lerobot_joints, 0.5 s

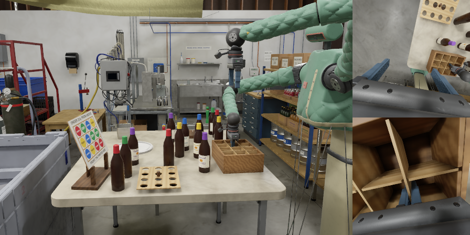R joints 74 38 -104 116 -113 75 -99, 603 -71 67, 0 0 -100, 4 -100 0, 4. L joints -30 130 30 105 122 -76 31, 726 419 545, 0 0 -100, 0 -100 0, 110. Torso joints 927. Base. Camera 1054 1752 667, -4 -98 -20, -100 4 -1
{"right_j1.pos": 74.1, "right_j2.pos": 37.5, "right_j3.pos": -104.0, "right_j4.pos": 115.9, "right_j5.pos": -112.8, "right_j6.pos": 74.8, "right_j7.pos": -99.2, "right_grip.pos": 3, "left_j1.pos": -29.6, "left_j2.pos": 130.0, "left_j3.pos": 30.3, "left_j4.pos": 104.6, "left_j5.pos": 121.9, "left_j6.pos": -76.5, "left_j7.pos": 31.5, "left_grip.pos": 100, "t1.pos": 926.8, "forward.pos": 0.0, "left.pos": 0.0, "turn_left.pos": 0.0}

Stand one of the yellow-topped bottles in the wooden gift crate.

{"right_j1.pos": 74.4, "right_j2.pos": 37.6, "right_j3.pos": -103.8, "right_j4.pos": 116.3, "right_j5.pos": -112.4, "right_j6.pos": 75.2, "right_j7.pos": -99.2, "right_grip.pos": 22, "left_j1.pos": -29.6, "left_j2.pos": 130.0, "left_j3.pos": 30.3, "left_j4.pos": 104.6, "left_j5.pos": 121.9, "left_j6.pos": -76.5, "left_j7.pos": 31.5, "left_grip.pos": 100, "t1.pos": 926.9, "forward.pos": 0.0, "left.pos": 0.0, "turn_left.pos": 0.0}
